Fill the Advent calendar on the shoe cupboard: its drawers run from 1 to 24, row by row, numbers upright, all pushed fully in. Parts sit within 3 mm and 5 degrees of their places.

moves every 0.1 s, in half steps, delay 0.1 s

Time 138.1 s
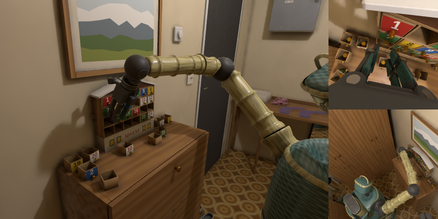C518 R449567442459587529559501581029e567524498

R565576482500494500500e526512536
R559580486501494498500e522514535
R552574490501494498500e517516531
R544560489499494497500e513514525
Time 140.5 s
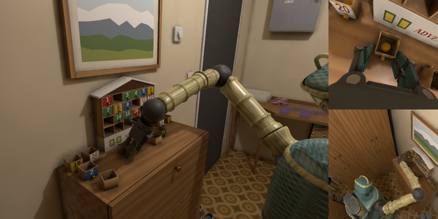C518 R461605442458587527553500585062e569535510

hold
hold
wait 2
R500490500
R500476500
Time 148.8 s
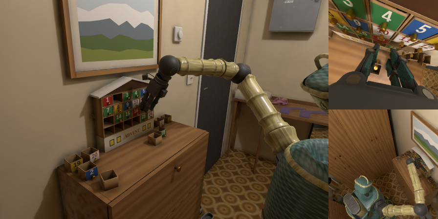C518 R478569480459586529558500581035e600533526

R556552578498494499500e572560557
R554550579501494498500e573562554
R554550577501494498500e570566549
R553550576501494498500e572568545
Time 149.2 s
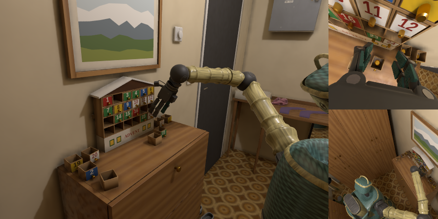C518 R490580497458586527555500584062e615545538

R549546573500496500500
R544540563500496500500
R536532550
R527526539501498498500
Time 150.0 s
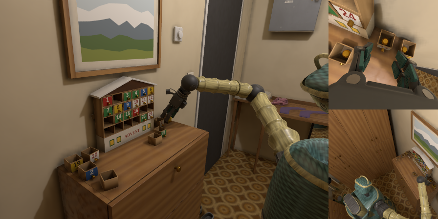C518 R504593517457587525550500586062e637565549

hold
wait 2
R496510501
R491524501e492512504
R486540504500502500500
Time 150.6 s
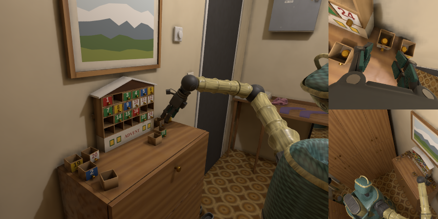C518 R504594518457587525550500586062e637566549

R481548506
R478540510
R478528510
R482514509
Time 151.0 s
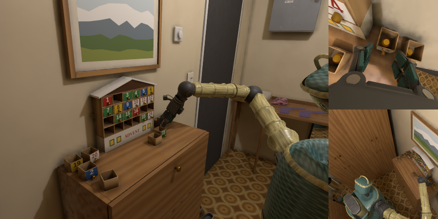C518 R500603519457587526551500586062e634568550

R487506506
hold
hold
R500498500500500500475
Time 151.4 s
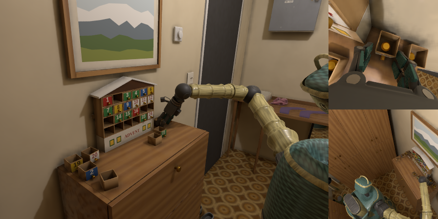C518 R497605521457587525551500586062e632568550

hold
hold
hold
hold
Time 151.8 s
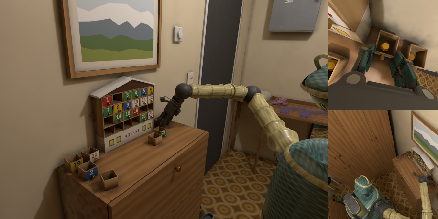C518 R497605521457587525551500586049e632568550

hold
R501488496
R506472494
R517452487
R527440475e512488496
R541446453502502501500e514488496
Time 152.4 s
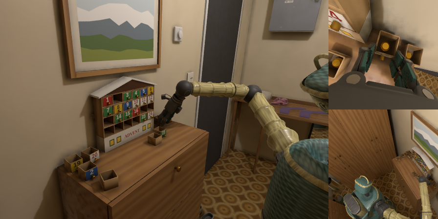C518 R498600520457587525551500586049e633566549

R544460432e511482493
R513472418501504503500e480462485
R475480410501506503500e445442475
R450484410503508503500e423430466
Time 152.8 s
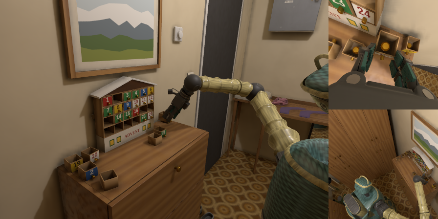C518 R505590507456586527553500585049e634561548

R443484412503508503500e418430460
R442482415503506505500e418434456
R440484415503506505500e417440451
R440484415503506505500e416444447
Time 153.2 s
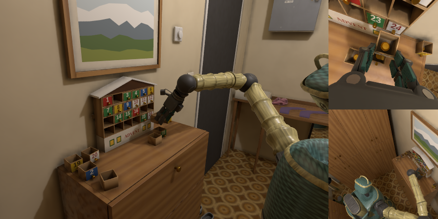C518 R494587488456584532558499582049e617546539

R440484415503506505500e418446443
R440482415502506507500e419448439
R440484415504506508500e420454436
R442484415504506506500e420458431
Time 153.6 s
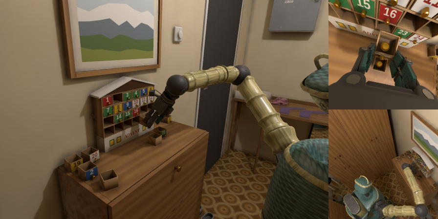C518 R481583470455582536562500578049e598534526

R441484417503508505500e423462428
R441482417503508505500e426464425
R441484417503506505500e428470425
R445486425503504505500e435476430
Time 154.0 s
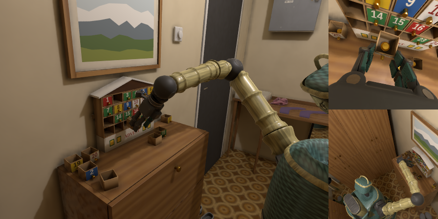C518 R468580451455580540567500575049e581525510

R447488438503504505500e443484437
R453490457503504505500e456492449
R458492475e466496463
R469494492501502503500e479500480
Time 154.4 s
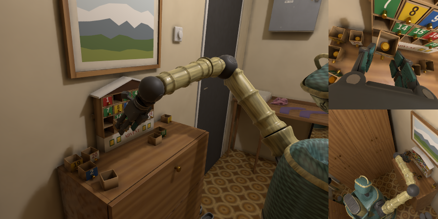C518 R457577438454577544570501572049e569521496

R480496504
R490500505
hold
hold
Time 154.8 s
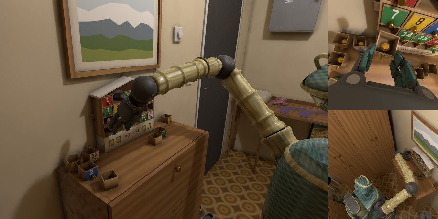C518 R452576437454577544570501571049e565522493

hold
R499500502
R494500504
R492498506500498500500
R492500506
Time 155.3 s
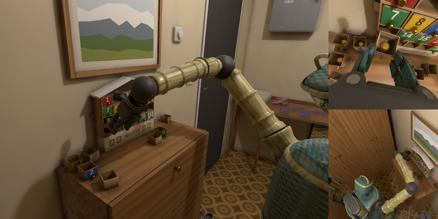C518 R451576438454577544570501571049e565522493

R494500506
R492502504
R492506497
R494508494
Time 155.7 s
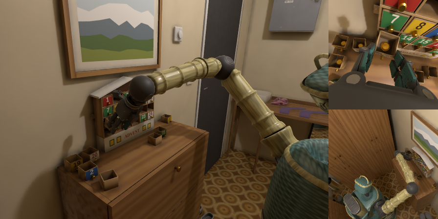C518 R449577439453577544569501572049e565522494

R495508496
R496502501496496499500
R494500504495494496500
R493498508494492494500e498516518
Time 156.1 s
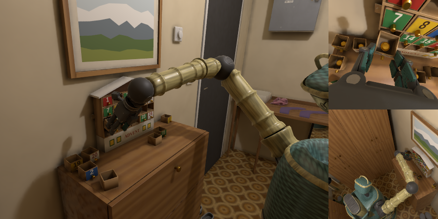C518 R449578439453577544570501572049e564523493

R493496508494492492500e498518518
R493496508494490492500
R494496506494490492500
R494496506494492494500
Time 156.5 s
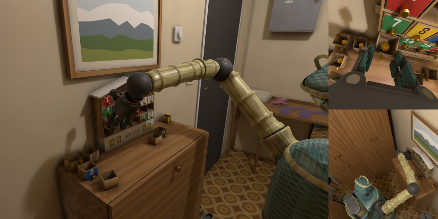C518 R448576441455581538566501575049e564525496

R493496508494492494500
R495496509496492494500
R495496509496494494500
R496496507494494494500
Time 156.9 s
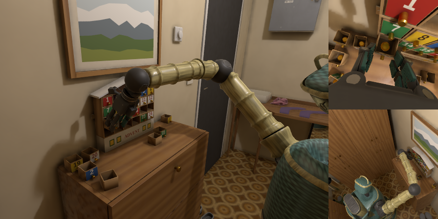C518 R447575442458584533561500579049e564527499

R494496506
R493498508499498497500
R491498508
R492498506
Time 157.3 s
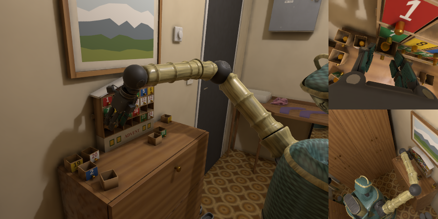C518 R446575444459587529559501581049e564529500

R492500506
R492500504
hold
hold
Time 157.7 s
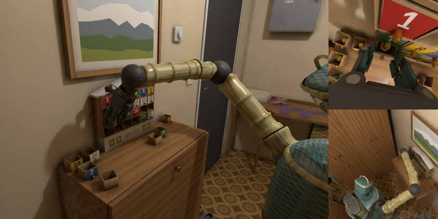C518 R444575446460587529559500581049e563529500

R502498501500500500512
hold
R500500500
hold
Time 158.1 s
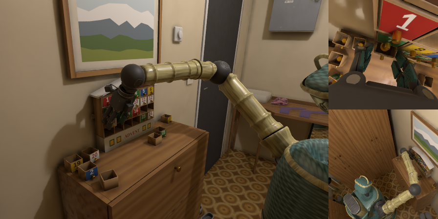C518 R444575446460587529559500581061e563529500

hold
R509502491e501502504
R521508480e504500506
R524510478e508496503
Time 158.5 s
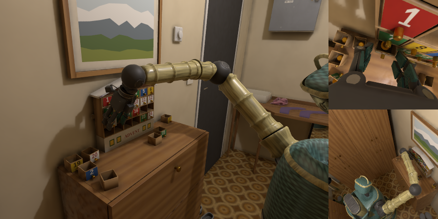C518 R445575444460587529559500581061e563529500

R518506485e506496500
R509502492500502500500e502498501
hold
R501500498500500500500
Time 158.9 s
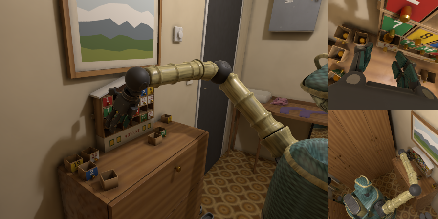C518 R448576442460587530560500580061e564528500

R500500500500500500468
R500500500
hold
hold
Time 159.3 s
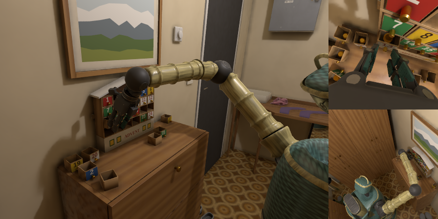C518 R448577442460587530560500580029e564528500

hold
R492500504
R484500511
R477500518
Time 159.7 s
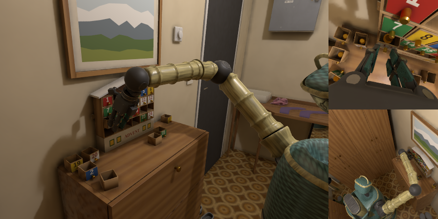C518 R447576442460587530560500580029e564528500

R477500518
R481498513
R490498505
hold
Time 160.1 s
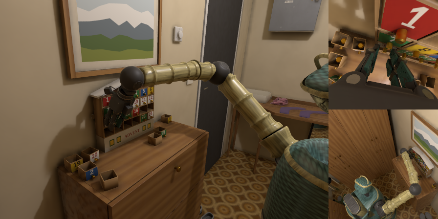C518 R443577445460587529560500580029e562529500

hold
R506498494e503504505
R520500490
R544504496
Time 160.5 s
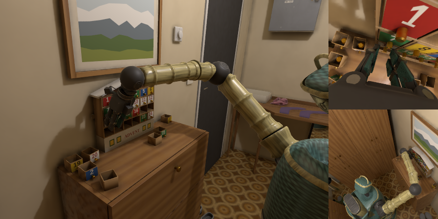C518 R444577445460587529560500580029e562530500

R564504511500498500533
R570508542e561508558
R567514571500498500500e569520571
R563516584e573526573
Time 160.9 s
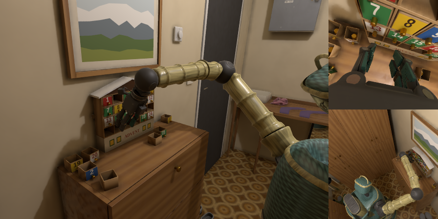C518 R457578450459586529559501581060e572529507

R563514584501498498500e576528570
R563514584501496498500e577532568
R562516586e578534564
R562516586e579536560
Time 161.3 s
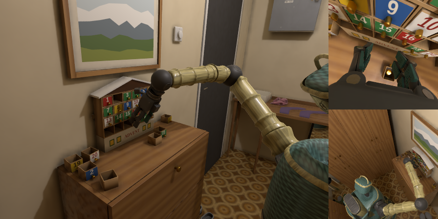C518 R470582469458586528557501582062e588535523

R561514583499498497500e580540556
R561514583e580544552
R562514586501498498500e581548548
R560514585e580550544
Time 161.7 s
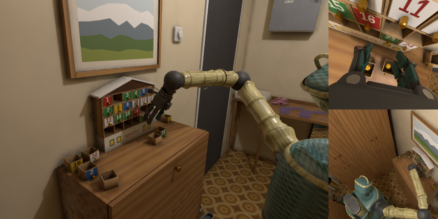C518 R483585488458587527556501583062e605544536

R559514583e582550540
R561516583501498498500e580556537
R561514583e579560535
R561514583500498500500
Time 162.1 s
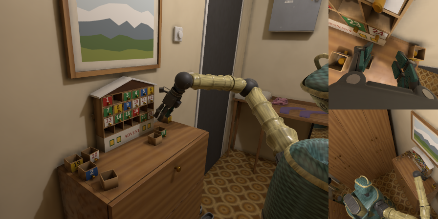C518 R496588506458587527554500584062e623556545

R559514583
R556512578501498498500
R549510567
R539510553
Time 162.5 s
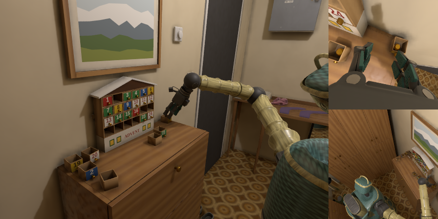C518 R509591524457587526552501585062e640569551

R530506542
R522504528
R515502518
R506502508502500501500
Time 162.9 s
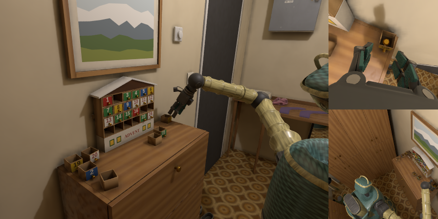C518 R515593532457587526552500585062e648577552

hold
hold
hold
R497510501500498500500
R493524502e497514503
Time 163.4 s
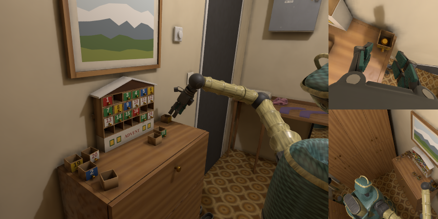C518 R515593533457586526552500585062e650578552

R488538504500498500500e496518505
R483546507500498500500
R480538510500498500500
R480528510500498500500
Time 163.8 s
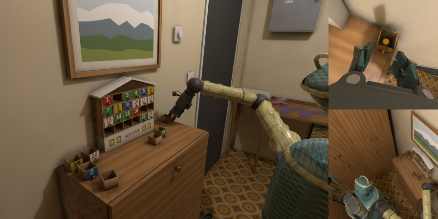C518 R513601535457586526551500586062e649581553

R482516509
R487506506
hold
hold
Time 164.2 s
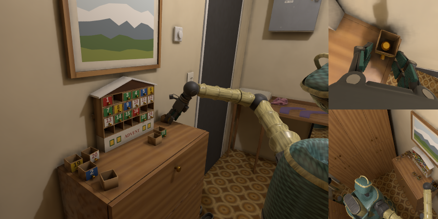C518 R509605537457587525550500586062e647581553

R501498498500500500475
hold
hold
hold
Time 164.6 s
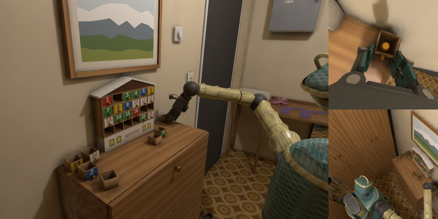C518 R509605537457587525550500586049e647581553

hold
hold
R501486498
R506472496
R517454487
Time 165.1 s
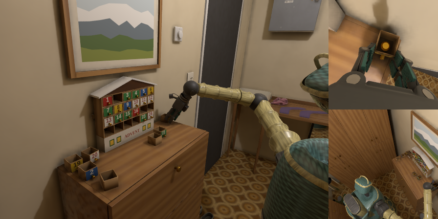C518 R509603537457587525550500586049e647580553

R528444473
R537452451
R540470431502502501500
R511484417503506503500
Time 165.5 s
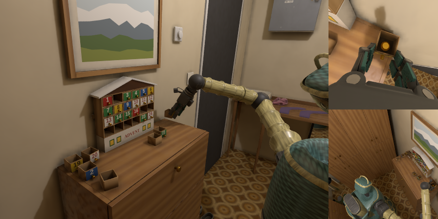C518 R516593529456586525550500586049e649578553

R473490409503510505500e451450490
R447494406503510505500e427436486
R441494411504510506500e420430480
R442492413504510506500e418426475
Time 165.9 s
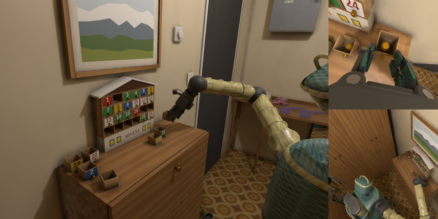C518 R510591510455584531556500583049e640569550

R440492413504508508500e415430470
R438492414504508508500e413432463
R442492415502510507500e413436458
R442492415503510505500e410438453
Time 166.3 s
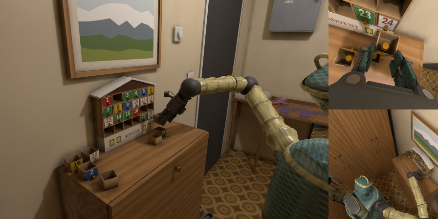C518 R497590492454581537563500578049e622553543

R441494417504508506500e410440449
R445494425504508506500e418450449
R449494437502508507500e429460453
R453496457503506505500e441474461
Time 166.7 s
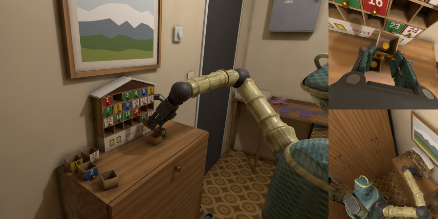C518 R485588475454578542568500573049e603540532

R456496475
R467498491501502503500
R480498502
R492498506
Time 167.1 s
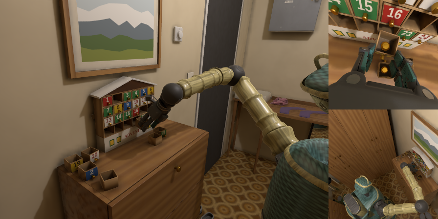C518 R477588470454577545570501571049e592536525

hold
hold
hold
R498498499
R495498503
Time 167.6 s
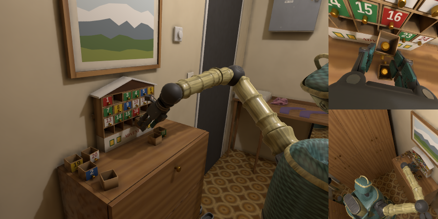C518 R476588471454577544570501571049e592536525

R494498506498500499500
R493500508
R491500508
R491502503
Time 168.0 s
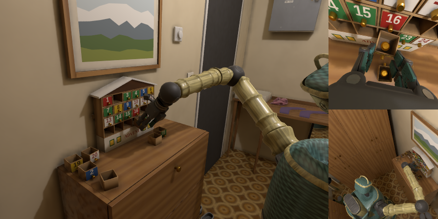C518 R475588473454577544570502571049e592536526

R492504499
R495508496
R495510496
R494506498498498499500
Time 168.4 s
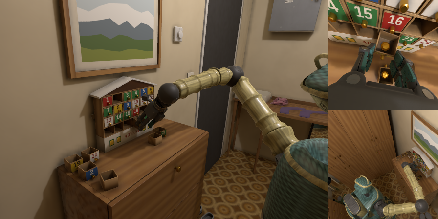C518 R473589472454577544570502571049e591536525

R495500503497494497500
R494498506494492494500e503516511
R493496508494492492500e503516511
R493496508494492492500
